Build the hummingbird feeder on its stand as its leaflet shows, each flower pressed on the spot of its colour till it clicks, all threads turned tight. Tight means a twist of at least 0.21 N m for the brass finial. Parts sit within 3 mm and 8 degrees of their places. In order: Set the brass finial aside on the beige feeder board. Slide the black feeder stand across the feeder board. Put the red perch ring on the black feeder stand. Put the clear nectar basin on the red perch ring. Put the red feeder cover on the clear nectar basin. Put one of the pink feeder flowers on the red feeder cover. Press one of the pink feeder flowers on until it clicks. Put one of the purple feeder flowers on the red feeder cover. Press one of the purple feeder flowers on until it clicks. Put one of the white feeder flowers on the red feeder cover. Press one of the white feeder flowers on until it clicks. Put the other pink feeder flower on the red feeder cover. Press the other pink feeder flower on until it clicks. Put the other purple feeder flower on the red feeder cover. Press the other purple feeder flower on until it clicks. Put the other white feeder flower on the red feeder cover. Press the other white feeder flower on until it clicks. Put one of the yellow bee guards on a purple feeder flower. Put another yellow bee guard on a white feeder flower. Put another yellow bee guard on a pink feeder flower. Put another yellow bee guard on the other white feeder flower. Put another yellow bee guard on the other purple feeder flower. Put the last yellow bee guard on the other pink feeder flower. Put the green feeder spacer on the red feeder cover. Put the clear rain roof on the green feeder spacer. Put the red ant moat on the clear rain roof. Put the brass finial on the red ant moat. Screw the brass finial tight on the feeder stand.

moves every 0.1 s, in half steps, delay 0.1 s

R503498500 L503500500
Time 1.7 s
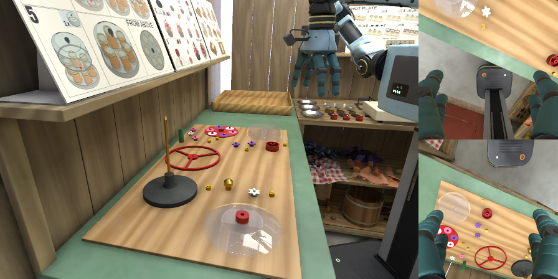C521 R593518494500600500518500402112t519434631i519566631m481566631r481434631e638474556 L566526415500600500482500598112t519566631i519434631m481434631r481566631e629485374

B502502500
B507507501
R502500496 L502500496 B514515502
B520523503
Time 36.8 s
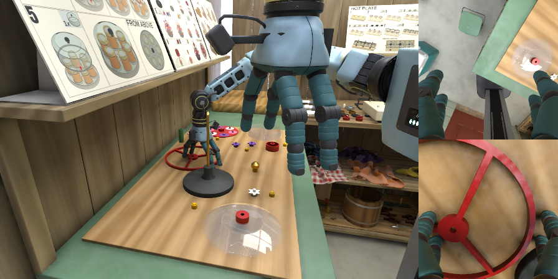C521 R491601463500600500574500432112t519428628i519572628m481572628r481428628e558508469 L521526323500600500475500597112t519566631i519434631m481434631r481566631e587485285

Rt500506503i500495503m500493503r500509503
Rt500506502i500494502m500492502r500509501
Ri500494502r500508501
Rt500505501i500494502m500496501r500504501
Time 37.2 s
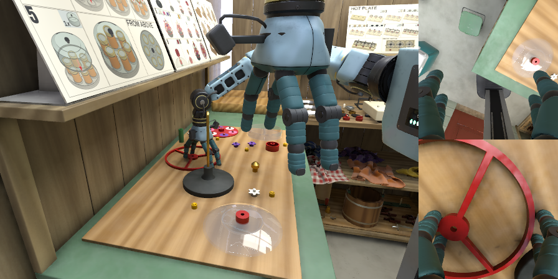C521 R491600463499600500574500432112t519433630i519569630m481567630r481434630e558508469 L521526322500600500475500597112t519566631i519434631m481434631r481566631e587486285

Rt500507501i500497501m500492501r500508501
Rt500507501i500493501
Rt500507501i500492501m500492501
Rt500501501i500492501m500498501r500501501
Rt500506502i500493503m500492503r500507502
Rt500513504i500484505m500482505r500518504
Rt500520503i500475505m500472504r500528503
Rt500521503i500471505m500469504r500530503
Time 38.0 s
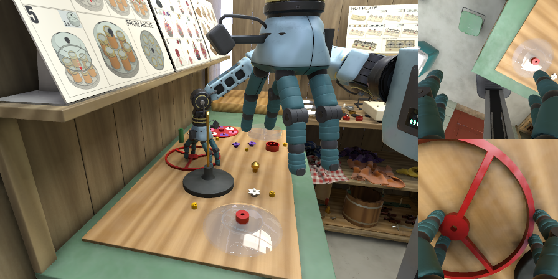C521 R491600463499600500574500432110t519437631i519564631m481563630r481440631e558508469 L521526322500600500475500597112t519566631i519434631m481434631r481566631e587486285

R503500500t499520503
R503496500
R504488499r500527502
R504478499
R504466499
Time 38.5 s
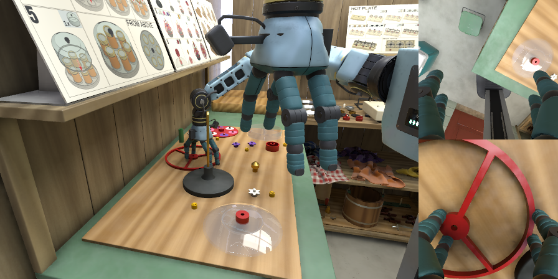C521 R491600463500600500574500432108t520439631i519563631m481562631r481442631e558507469 L521526323500600500475500597112t519566631i519434631m481434631r481566631e587486285

R503462497
R503470497
hold
hold
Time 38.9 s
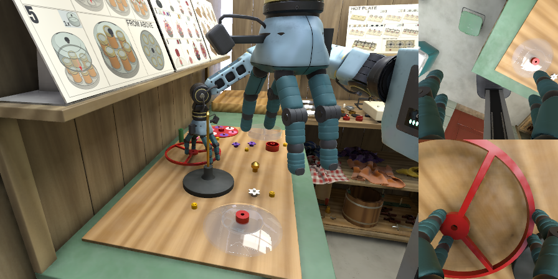C521 R491595463500600499574500432108t520439631i519563631m481562631r481442631e560505470 L521526323500600500475500597112t519566631i519434631m481434631r481566631e587485285

hold
hold
hold
R519484494501502501500
R539472489501504501500
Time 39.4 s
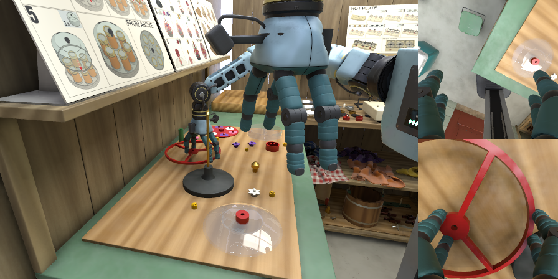C521 R491594463500600499574500432108t520439631i519563631m481562631r481442631e560505470 L521526323500600500475500597112t519566631i519434631m481434631r481566631e587485285

R566454481t498519503i501471504m501470503r501525502
R586442473501504501500
R596428470i501471504m501470503r501525502
R594414470501504499500i501471504m501470503r501526502
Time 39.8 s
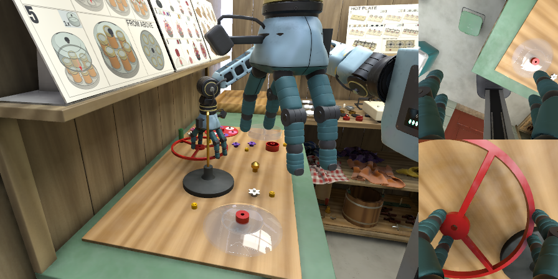C521 R499588461498600500572501431108t520439631i519563631m481562630r481442631e568500476 L521526323500600500475500597112t519566631i519434631m481434631r481566631e587485285

R576398474i501471504m501470503r501526502
R553386482501504499500i501471504m501470503r501525502e558476520
R526376487i502471504m502470503r502525502e537470505
R503370489501504499500i502471504m502470503r502525502
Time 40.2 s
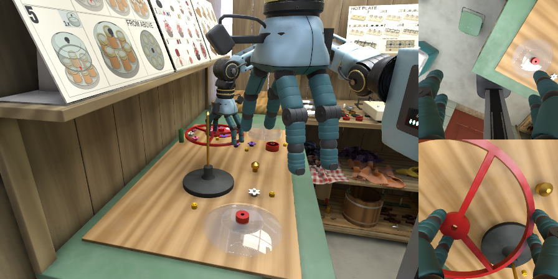C521 R512573457497600501571502429108t520439631i519563631m481562630r481442631e582495483 L521526323500600500475500597112t519566631i519434631m481434631r481566631e587486285

R484370482501506499500t497520503i502471504m502470503r502525502
R473374470501508499500i502471504m502470503r502525502
R466388447501510499500i502471504m502470503r502525502
R466404426500512500500i502471504m502470503r502525502
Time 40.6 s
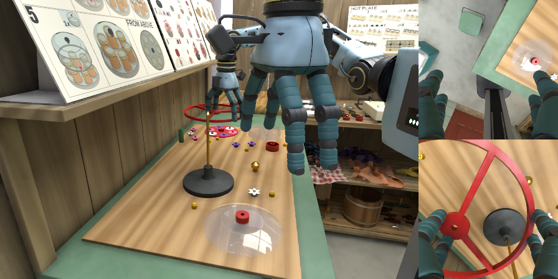C521 R510552454498600502568503427108t520439631i519563631m481562630r481442631e583488480 L521526323500600500475500597112t519566631i519434631m481434631r481566631e587485285

R471428402500514500500i502471504m502470503r502525502
R478450386500514503500i502471504m502470503r502525502
R487472375500516503500i502471504m502470503r502525502e454478440
R493488372500516503500i502471504m502470503r502525502e449500452
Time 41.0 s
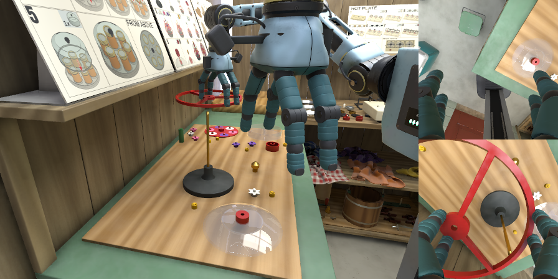C521 R505538440498600503562503422108t520439631i519563631m481562630r481442631e577479469 L521526323500600500475500597112t519566631i519434631m481434631r481566631e587485285

R498502384500514503500i502471504m502470503r502525502e447516465
R498510399497512503500i502471504m502470503r502525502e450522472
R501514426497510503500i502471504m502470503r502525502e461522481
R503516449499508501500i502471504m502470503r502525502e472518487
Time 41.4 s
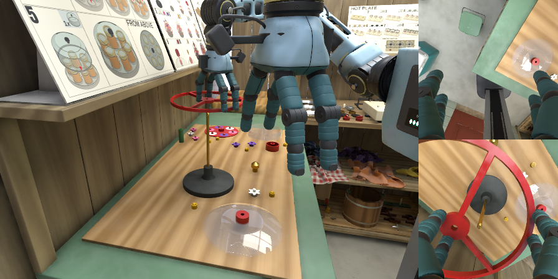C521 R503538421497600504556505417108t520439631i519563631m481562630r481442631e569479462 L521526322500600500475500597112t519566631i519434631m481434631r481566631e587485285

R504512472i502471504m502470503r502525502e485510492
R504506486499502501500i502471504m502470503r502525502
Ri502471504m502470503r502525502
Ri502471504m502470503r502525502
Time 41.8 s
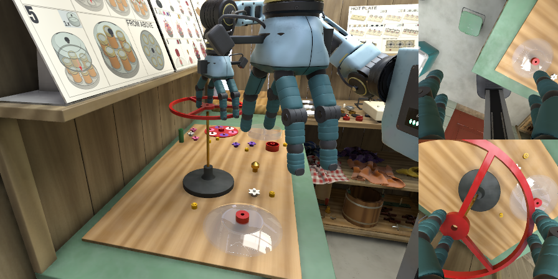C521 R503540414497600503553504415108t520439631i519563631m481562630r481442631e566481460 L521526323500600500475500597112t519566631i519434631m481434631r481566631e587485285

Ri503471504m503470503r503525502
Ri503471504m503470503r503525502
R503502500i503471504m503470503r503525502
R503510500i503471504m503470503r503525502
R504518499i503471504m503470503r503525502
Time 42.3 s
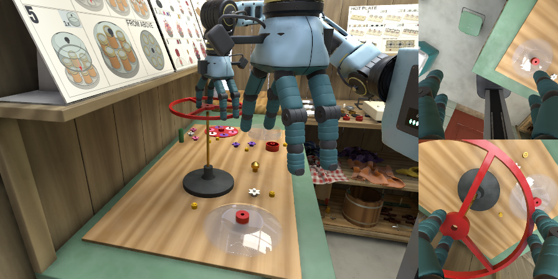C521 R503540414497600503553504415108t520439631i519563631m481562630r481442631e566481460 L521526322500600500475500597112t519566631i519434631m481434631r481566631e587485285

R504522499i503471504m503470503r503525502
R504518499i503471504m503470503r503525502
Ri503471504m503470503r503525502
Ri503471504m503470503r503525502
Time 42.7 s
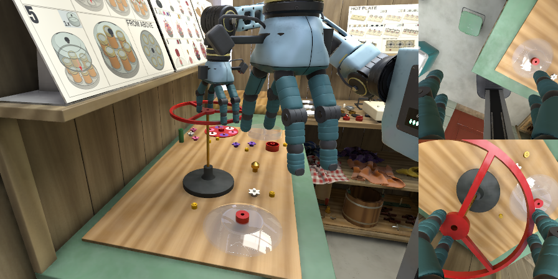C521 R504544414497600503553504415108t520439631i519563631m481562630r481442631e565482461 L521526323500600500475500597112t519566631i519434631m481434631r481566631e587485285

Ri503471504m503470503r503525502
Ri503471504m503470503r503525502
Ri503471504m503470503r503525502
Ri503471504m503470503r503525502
R501506499503502500500i503471504m503470503r503525502
R503516497i503471504m503470503r503524502
R503524497i503471504m503470503r503524502
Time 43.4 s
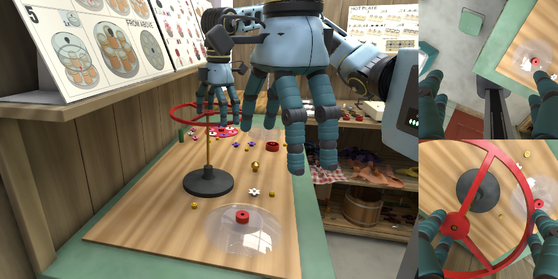C521 R504544414497600503553504415108t520439631i519563631m481562630r481442631e565482461 L521526323500600500475500597112t519566631i519434631m481434631r481566631e587485285

R504526499t497520503i503471504m503470503r503524502
R503528500i503471504m503470503r503524502
R503530500i503472504m503470503r503525502
R503538500i503471504m503470503r503524502
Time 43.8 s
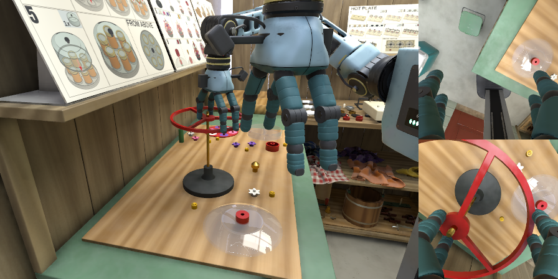C521 R504549414497600504552505415108t519439631i519563631m481562630r481442631e564483460 L521526323500600500475500597112t519566631i519434631m481434631r481566631e587485285

R504546499i504471504m503470503r503524502
R504552499i504471504m503470503r503524502
R503554500i504471504m504470503r504524502
R503554500i504472504m504470503r504524502
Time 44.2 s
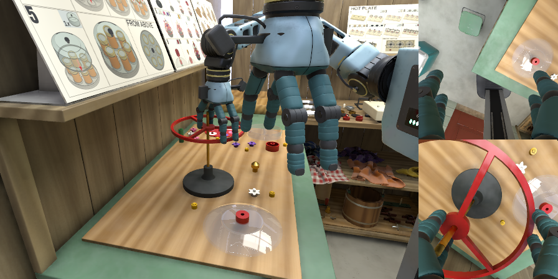C521 R504556414497600504552505415108t519439631i519563631m481562630r481442631e563485460 L521526322500600500475500597112t519566631i519434631m481434631r481566631e587485285

R504554499500500500500i504471504m504470503r504524502e482522498
R504552499i504471504m504470503r504524502
R503554500i504471504m504470503r504524502
R503554500i504472504m504470503r504524502
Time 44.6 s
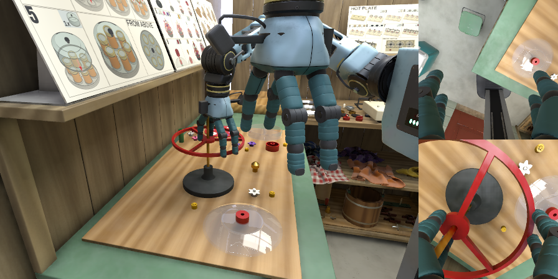C521 R504566414497600504552505415108t519439631i519563631m481562630r481442631e561487460 L521526322500600500475500597112t519566631i519434631m481434631r481566631e587485285

R503554500i504472504m504470503r504524502
R504552499t497521503i504472504m504470503r504524502
R504552499i504472504m504470503r504524502
R503550497i504472504m504470503r504524502
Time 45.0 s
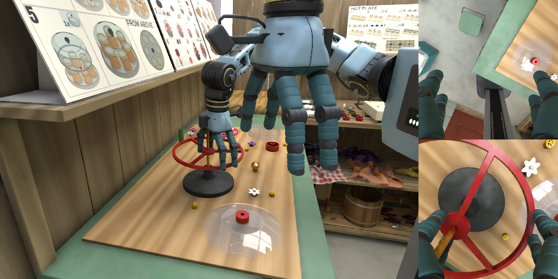C521 R504575414497600504552505415108t519439631i519563631m481562630r481442631e558490459 L521526322500600500475500597112t519566631i519434631m481434631r481566631e587485285

R501546499i504472504m504470503r504524502
R503538500i504472504m504470503r504524502
R503528500i504472504m504470503r504524502
R503516500i504472504m504470503r504524502
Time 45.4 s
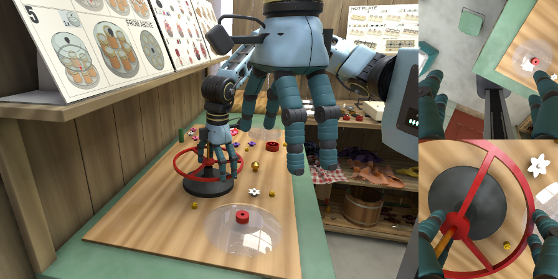C521 R504583414497600504552505415108t519439631i519563631m481562630r481442631e556493458 L521526323500600500475500597112t519566631i519434631m481434631r481566631e587485285

Rt498516503i503479504m503477504r503518502
Rt499505501i501493502m501493502r501506501
Rt500499500i500501500m500501500r500499500
Rt500497500i500503500m500503500r500497500
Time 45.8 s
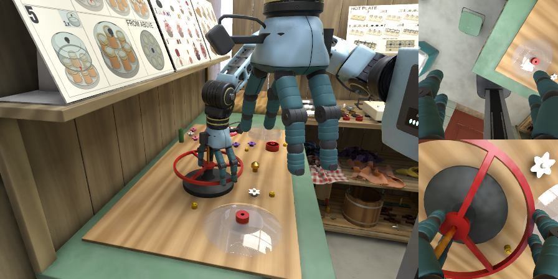C521 R504586414497600504552505415111t519438630i519564630m481564630r481441631e555493457 L521526322500600500475500597112t519566631i519434631m481434631r481566631e587485285

Rt500495500i500505499m500505500r500495500
Rt499492498i500508497m500508498r500488498
Ri500505498m500505498r500488497
Rt499497499i500501499m500502499r500494498
hold
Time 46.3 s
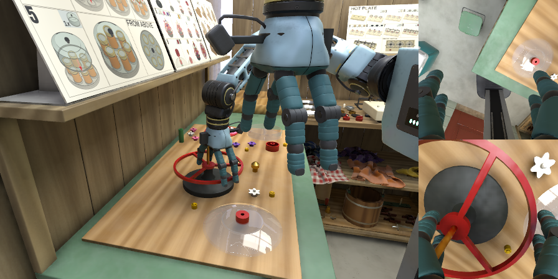C521 R504586414497600504552505415112t519430629i519571628m481571629r481430629e555493457 L521526323500600500475500597112t519566631i519434631m481434631r481566631e587485285

Rt500501500r500501500
hold
Rr500501500
Rm500499500
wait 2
R504480496
R508462490
R517450477e507486499
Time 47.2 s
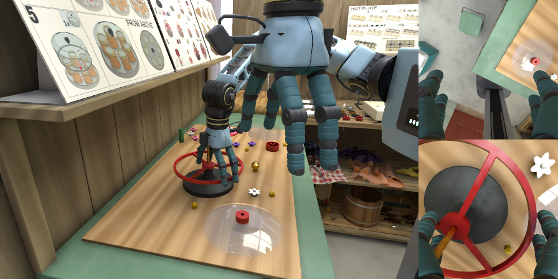C521 R504585414497600504552505415112t518430628i519570628m481570629r481430629e555493457 L521526323500600500475500597112t519566631i519434631m481434631r481566631e587485285

R525452464
R532454452
R534452445t500504502i500497502m500497502r500504502e504482486
R537448451496494504500t500510503i500491503m500491503r500510503e510484499
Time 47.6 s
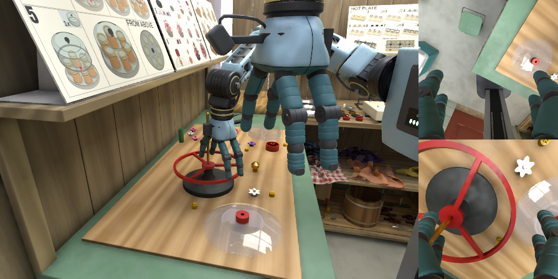C521 R507577409497600504552505415112t518430628i519570628m481570629r481430629e557490457 L521526323500600500475500597112t519566631i519434631m481434631r481566631e587485285

R536446462491488511500i500490502m500490502r500510502e523486520
R534450490486482518500t500514501i500488501m500488501r500514501e538494552
R532458514482476522500t500512500i500487500m500487500r500512500e553508576
R526470541476472524500t500511500i500488500m500488500r500512500
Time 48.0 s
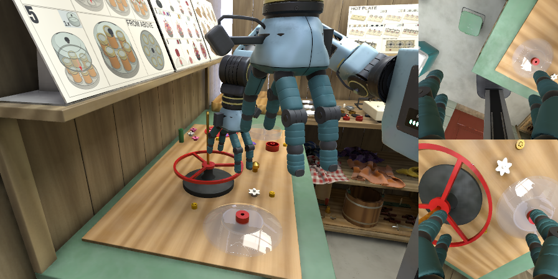C521 R512569402491600500556505417102t518441631i519560631m481560631r481441631e561487460 L521526322500600500475500597112t519566631i519434631m481434631r481566631e587486285

R521482556475468526500t500511500i500488500m500488500r500511500
R519492566472468525500t500511500i500488500m500488500r500512500
R519498569472468525500t500511500i500488500m500488500r500512500
R518504567470470524500t500511500i500488500m500488500r500511500
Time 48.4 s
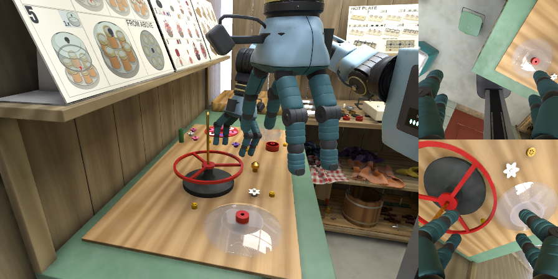C521 R515565410478596483569503428073t519457631i519546631m481545631r481455631e574496479 L521526323500600500475500597112t519566631i519434631m481434631r481566631e587486285

R519510566471470521500t500512500i500488500m500488500r500512500e599742556
R518516567471470521500t500512500i500488500m500488500r500512500e597742512
R519522575471470518500t500511500i500488500m500488500r500512500
R520524582472474517500t500506500i500495500m500495500r500505500
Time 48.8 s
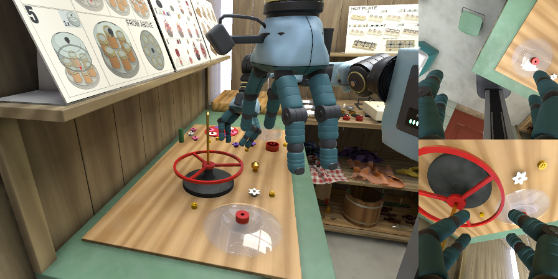C521 R518565421471587461581501441045t519471631i519532631m481532631r481469631e591533491 L521526323500600500475500597112t519566631i519434631m481434631r481566631e587486285

R521522586474476516500t500504500i500495500m500495500r500506500
R520516576480482510500t500503499i500496499m500496499r500504499
R517510560487488506500t500508498i500489497m500489497r500512497
R511504536494492503500t500500499i500498500m500498500r500501500
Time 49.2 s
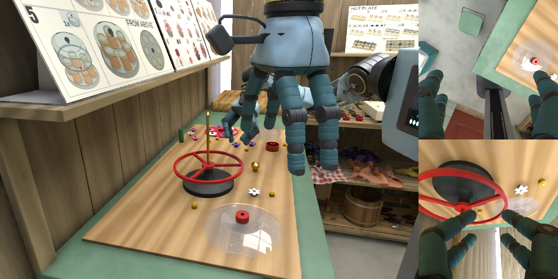C521 R520568434470577443588500453030t519478631i519524631m481524631r481477631e605555486 L521526322500600500475500597112t519566631i519434631m481434631r481566631e587486285

Rt500498501
R504500507500498500500t500496501
hold
R503498500
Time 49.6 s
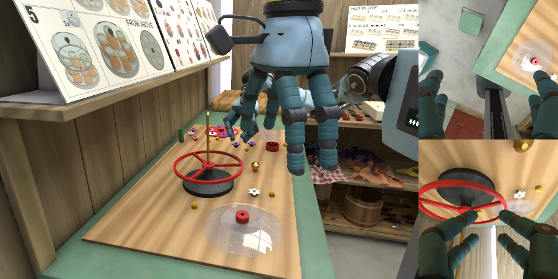C521 R521569439471575440590500456027t519478631i519522631m481521631r481479631e607557485 L521526323500600500475500597112t519566631i519434631m481434631r481566631e587486285

hold
B499497500
B495490500
B489479500
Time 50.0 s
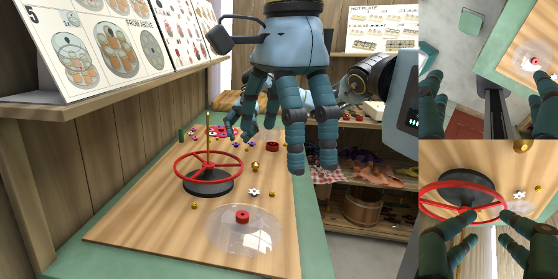C521 R522569439471575440590500456028t519478631i519522631m481522631r481478631e607557485 L521526323500600500475500597112t519566631i519434631m481434631r481566631e587486286

B483468500
B478458500
B475451499
B472446499
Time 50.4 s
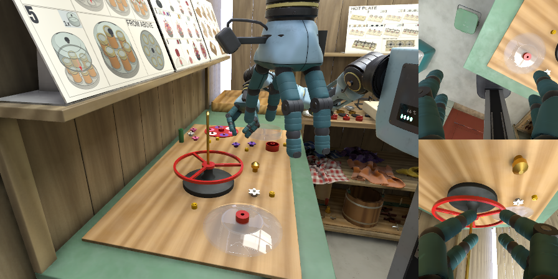C521 R524569449471575440590500456028t519478631i519522631m481522631r481478631e611557499 L524527333500600500475500597112t519566631i519434631m481434631r481566631e590485299

B470443500
B470442500
B472444500
B474448499
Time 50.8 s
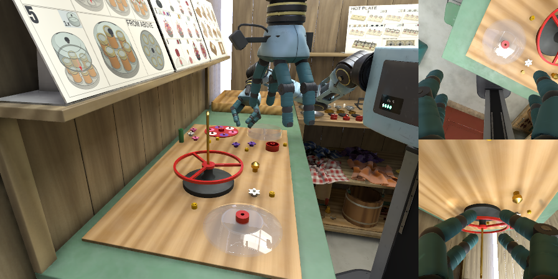C521 R531569479471575440590500456028t519478631i519522631m481522631r481478631e617557525 L530526363500600500475500597112t519566631i519434631m481434631r481566631e596486326

B476455499
B481464500
B486474500
B492484500
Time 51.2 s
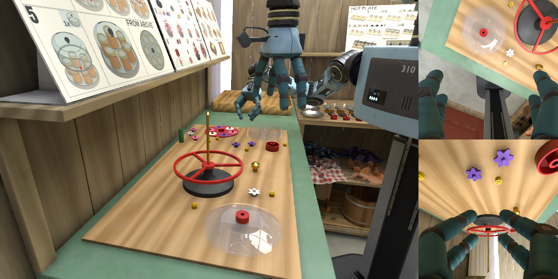C521 R536569501471574440590500456028t519478631i519522631m481522631r481478631e622557547 L535526385500600500475500597112t519566631i519434631m481434631r481566631e601486347

hold
hold
hold
hold
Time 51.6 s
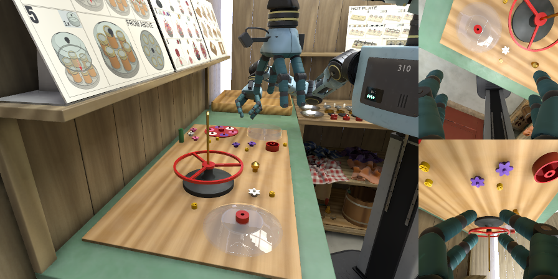C521 R537569505471575440590500456028t519478631i519522631m481522631r481478631e623557551 L536526389500600500475500597112t519566631i519434631m481434631r481566631e602486351

hold
hold
hold
hold
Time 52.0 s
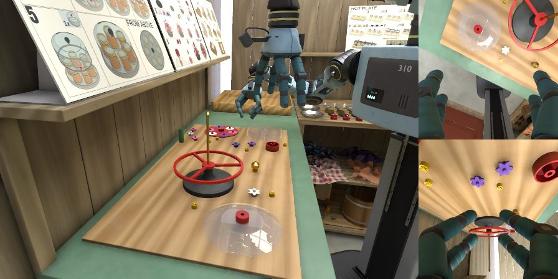C521 R537569505471575440590500456028t519478631i519522631m481522631r481478631e623557551 L536526389500600500475500597112t519566631i519434631m481434631r481566631e602486351

hold
hold
hold
hold
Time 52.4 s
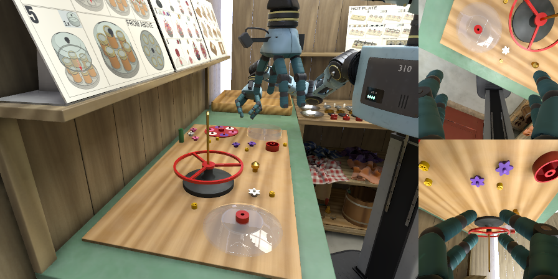C521 R537569505471575440590500456028t519478631i519522631m481522631r481478631e623557551 L536526389500600500475500597112t519566631i519434631m481434631r481566631e602486351

R502498490500496500500
R500494476500490503500
R498490456500480503500e469490504
R498488438501470504500e453484505
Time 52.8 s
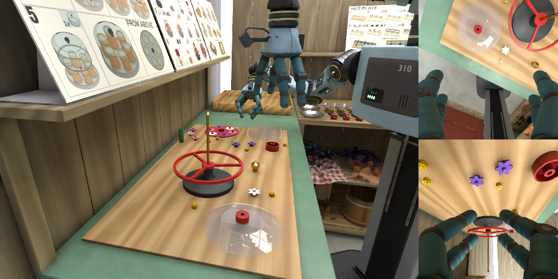C521 R537569504472575440591500458028t519478631i519522631m481522631r481478631e622557551 L536526389500600500475500597112t519566631i519434631m481434631r481566631e602486351

R500486422503460506500e440476505
R503484414504452507500e433464506
R510484413505446506500e429452508
R517488420510444505500e427438509
